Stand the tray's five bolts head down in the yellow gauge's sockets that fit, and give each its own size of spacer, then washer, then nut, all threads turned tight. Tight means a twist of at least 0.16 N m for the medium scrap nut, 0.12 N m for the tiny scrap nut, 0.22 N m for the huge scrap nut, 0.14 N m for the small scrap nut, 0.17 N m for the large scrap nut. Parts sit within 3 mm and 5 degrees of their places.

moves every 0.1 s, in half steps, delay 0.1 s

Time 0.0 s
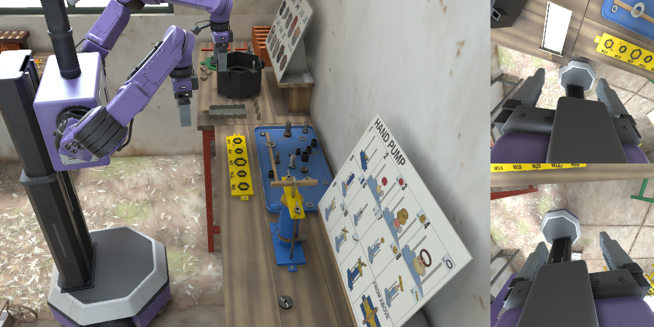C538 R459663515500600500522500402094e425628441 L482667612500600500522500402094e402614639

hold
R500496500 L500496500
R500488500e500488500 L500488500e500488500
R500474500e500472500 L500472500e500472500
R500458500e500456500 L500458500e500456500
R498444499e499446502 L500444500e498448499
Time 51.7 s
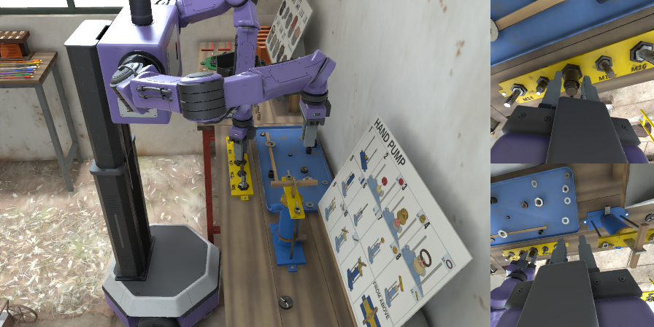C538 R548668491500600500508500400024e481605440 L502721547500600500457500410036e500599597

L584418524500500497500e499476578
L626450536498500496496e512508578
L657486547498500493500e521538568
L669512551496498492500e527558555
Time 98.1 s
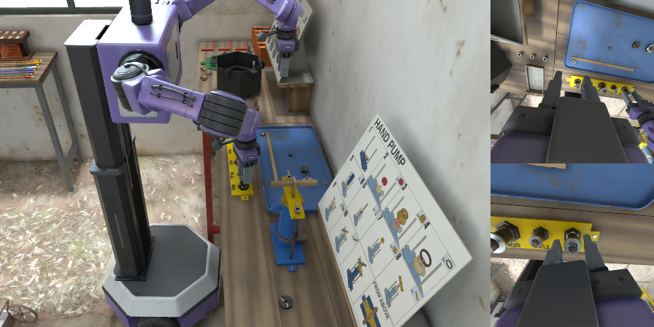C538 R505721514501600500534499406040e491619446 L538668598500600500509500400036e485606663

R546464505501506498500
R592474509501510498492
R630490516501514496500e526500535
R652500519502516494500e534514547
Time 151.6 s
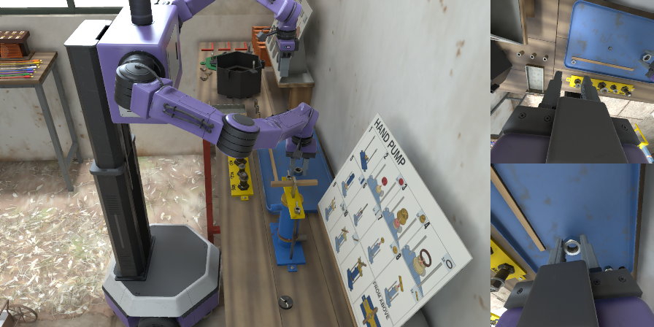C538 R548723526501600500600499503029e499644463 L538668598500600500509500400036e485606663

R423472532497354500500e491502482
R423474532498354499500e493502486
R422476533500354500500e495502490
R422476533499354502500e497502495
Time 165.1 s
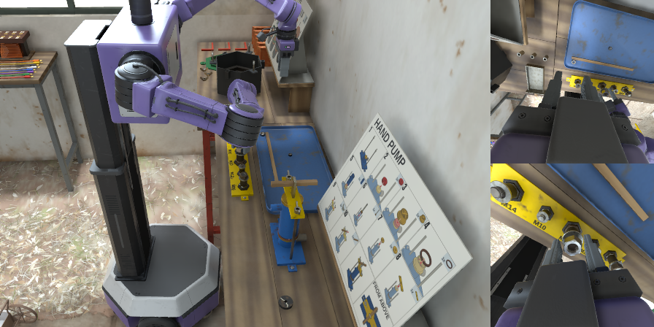C538 R501716547499600500585500447041e501639466 L538668598500600500509500400036e485606663

R500498500501348498500
R500500500500348500500e494522495
R500500500500348500500
R500500500500348500500e494520498
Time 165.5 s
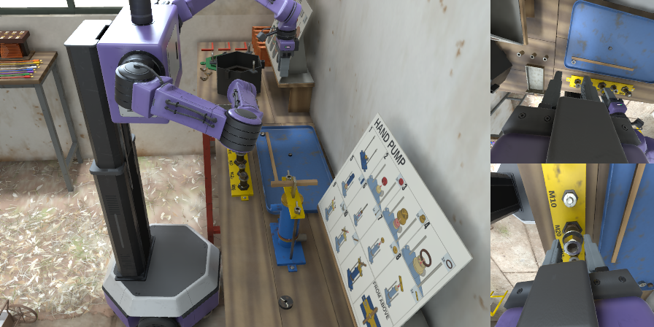C538 R501716547500600500595500531041e500642465 L538668598500600500508500400036e485606663

R500500500500348500500e494518495
R498500499500350500500e493520496
R500500500501350498500
R500500500501348498500e493518496
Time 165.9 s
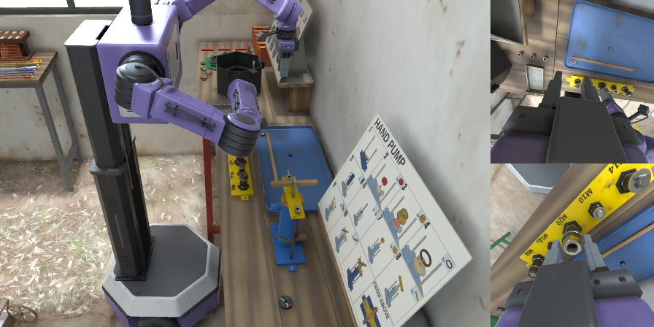C538 R501716547499600500537500593041e499645465 L538668598500600500509500400036e485606663

R500500500500348500500
R500500500500348500500e493520496
R500500500500348500500
R500500500500350500500e491520495
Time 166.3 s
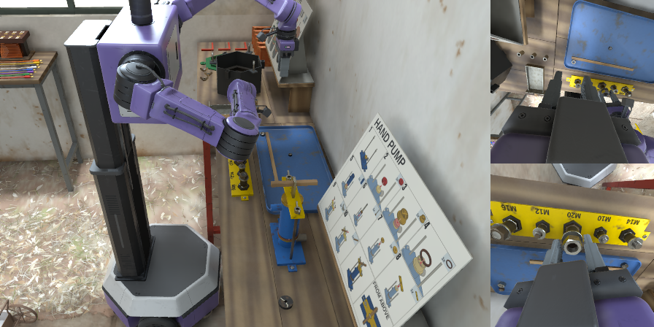C538 R501716547500600500453500588041e498647464 L538668598500600500509500400036e485606663

R500500500500350500500
R498500499500356500500e491520498
R500500500500396500500
R500500500500444500460
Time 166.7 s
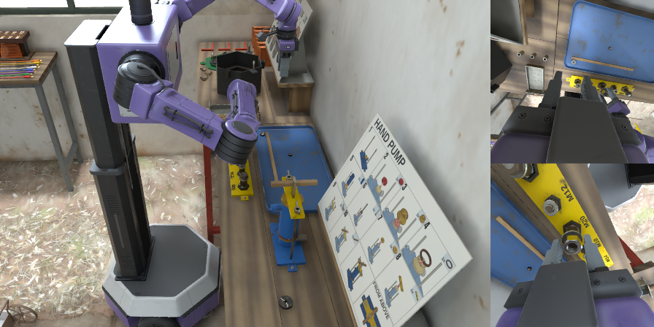C538 R501716547500600500402500522041e497650464 L538668598500600500509500400036e485606663

R500500500
hold
hold
R500500500500508500500
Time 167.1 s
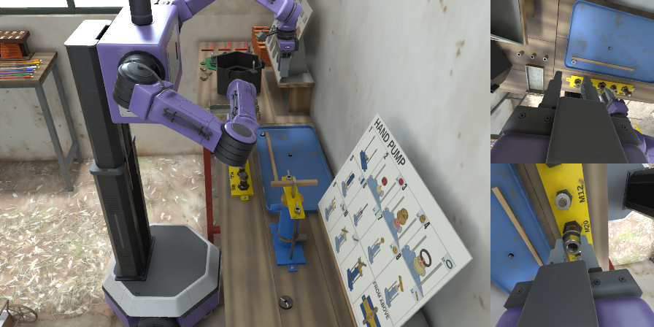C538 R501716547500600500400500497029e497651464 L538668598500600500509500400036e485606663

R500500500500548500500e501496498
R500500500500594500500
R500500500500630500500e504490501
R500500500500646500500
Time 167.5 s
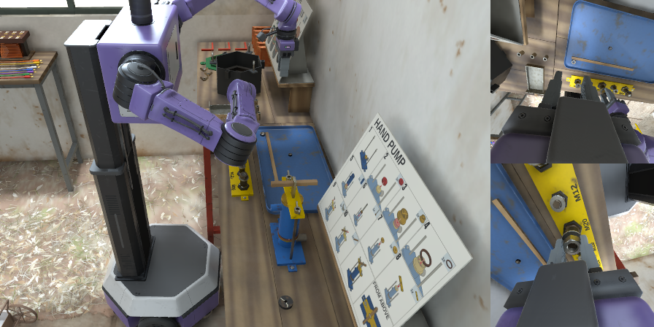C538 R501716547500600500402500519029e497650464 L538668598500600500509500400036e485606663

R500500500500650500500e504490501
R500500500500652500500
R500500500500652500500e504488501
R500500500500652500500
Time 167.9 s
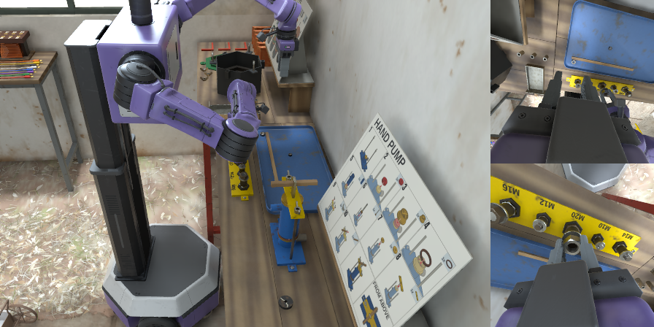C538 R501716547500600500449500586029e498648464 L538668598500600500509500400036e485606663

R500500500500652500500e504486501
R500500500500652500500e504486501
R500500500500652500500
R500500500500652500500e505488504
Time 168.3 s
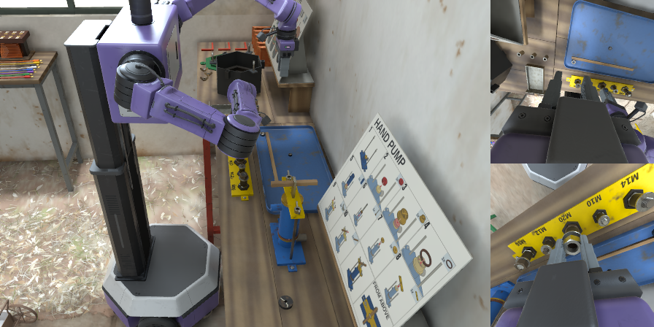C538 R501716547500600500534500594029e499645465 L538668598500600500509500400036e485606663

R500500500500652500500
R500500500500652500500e505486504
R500502500500650500500e505486504
R500502500500650500500
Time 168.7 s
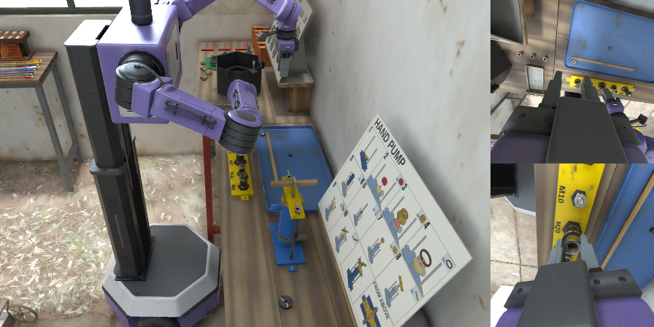C538 R501716547499600500594501535029e500642465 L538668598500600500508500400036e485606663

R500502500500652500500e505486507
R500502500500652500500
R500502500500652500500e505484507
R500502500500652500500e505484507
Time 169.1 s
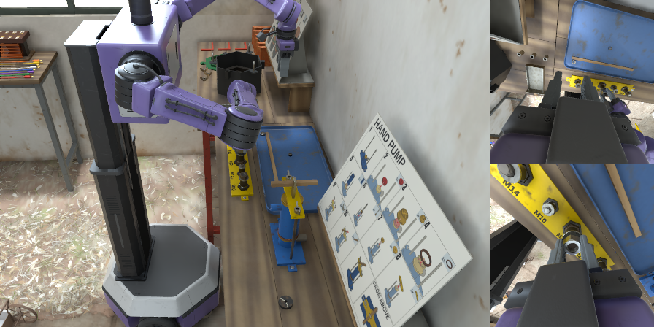C538 R501716547500600500587500450029e501639466 L538668598500600500509500400036e485606663

R500502500500652500500e503488505
R500502500500652500500
R500502500500650500500e505482507
R500502500500644500500e505484507
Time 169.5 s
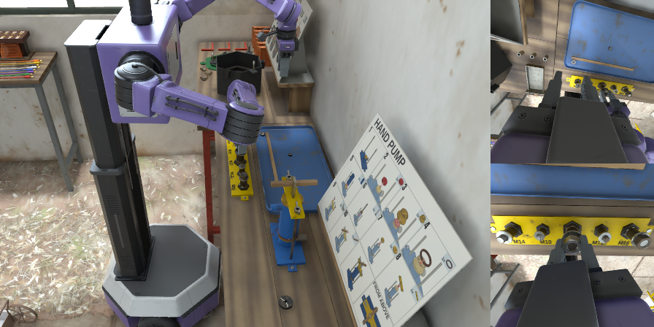C538 R501716547500600500518500402029e502636467 L538668598500600500509500400036e485606663

R500502500500602500500
R500500500500556500500
hold
hold
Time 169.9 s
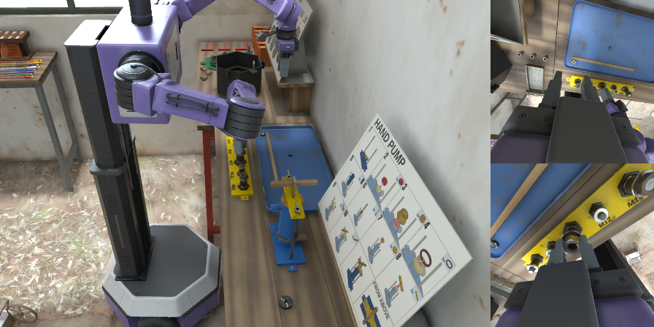C538 R501716547500600500455500411029e502634468 L538668598500600500509500400036e485606663

hold
hold
R500500500500500500511
hold
hold
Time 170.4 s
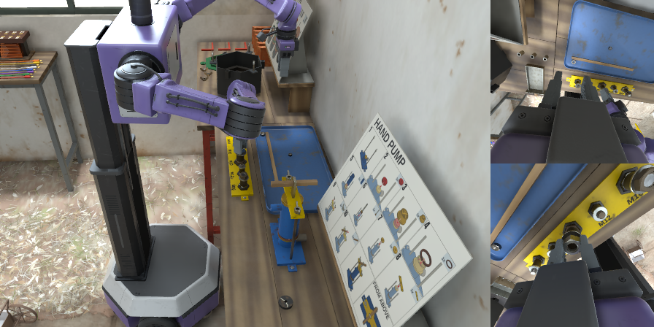C538 R501716547500600500453500412031e502634468 L538668598500600500509500400036e485606663

hold
R500500500500474500500
R500500500500428500500e497512497
R500500500500384500500e495520496
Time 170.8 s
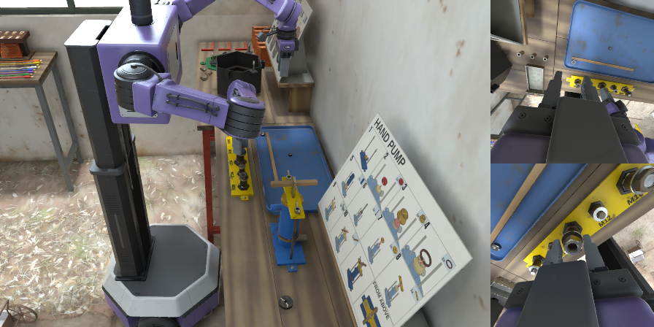C538 R501716547500600500455500411040e502634468 L538668598500600500509500400036e485606663

R500500500500360500500
R500502500500352500500e495520493
R501500498500350500500e494522495
R500500500500348500500
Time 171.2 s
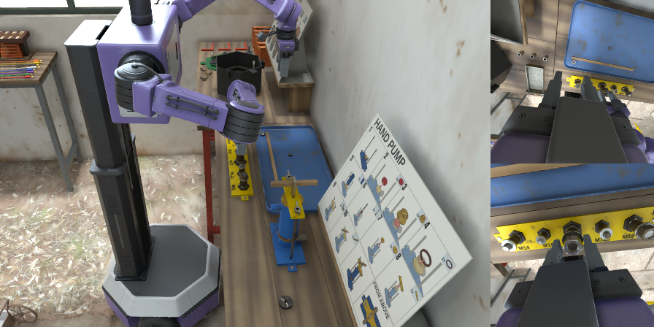C538 R501717547500600500514500401040e502637467 L538668598500600500508500400036e485606663

R500500500500348500500e494522495
R500500500500348500500
R498500499498350499500e495518496
R500500500498350499500e495518496
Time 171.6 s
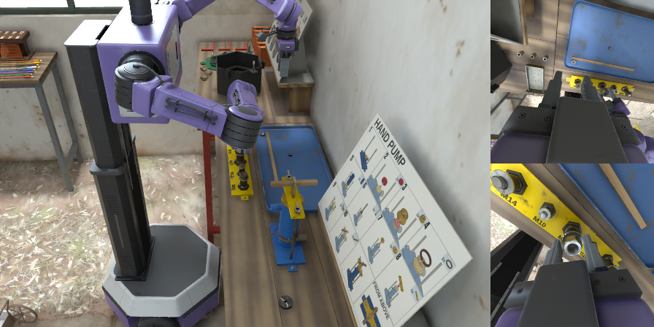C538 R501717547499600500585501447040e501640466 L538668598500600500509500400036e485606663

R500500500500348500500
R500500500500348500500e494518495
R500500500500348500500
R500500500500350500500e494518495
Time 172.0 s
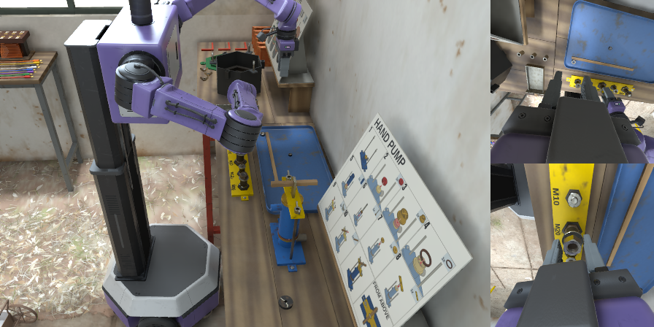C538 R501716547500600500591501541040e500643465 L538668598500600500509500400036e485606663

R500500500500348500500e494518495
R500500500500348500500e492520494
R500500500500348500500e494518495
R500500500500350500500
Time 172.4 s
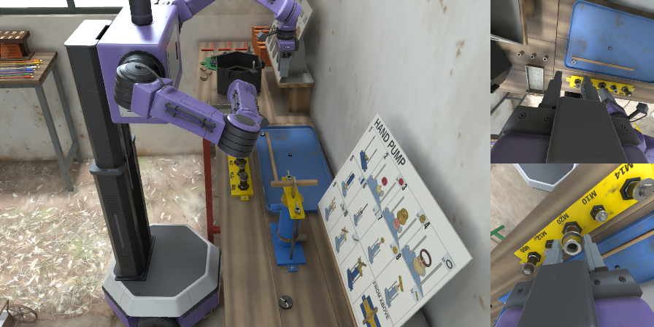C538 R501716547500600500537500593040e499646465 L538668598500600500509500400036e485606663

R500500500500350500500e494516498
R500500500500348500500
R498500499500348500500e491520495
R498500499502348501500
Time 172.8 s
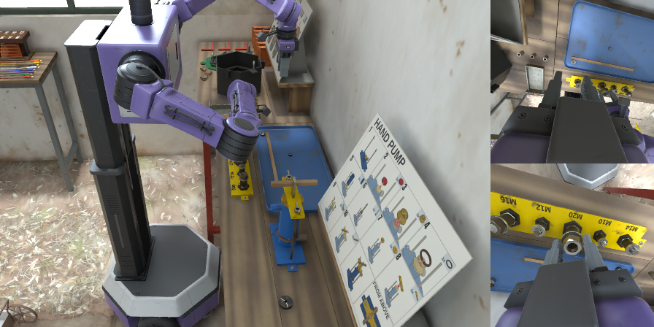C538 R501717547500600499444500583040e498648465 L538668598500600500509500400036e485606663

R498500499502350501500e491518495
R500500500500376500500
R500500500500420500500
R500500500500464500460
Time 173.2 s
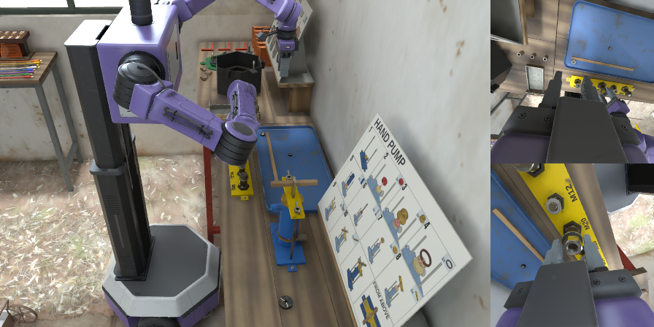C538 R501717547500600500401500513040e497650464 L538668598500600500509500400036e485606663

hold
R500500500
hold
R500500500500526500500e498504499
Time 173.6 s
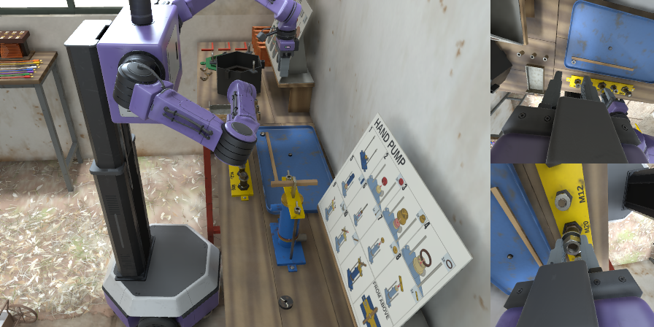C538 R501717547500600500400500497029e497650464 L538668598500600500509500400036e485606663

R500500500500572500500
R500500500500616500500e503494500
R500500500500640500500e504490501
R500500500500648500500
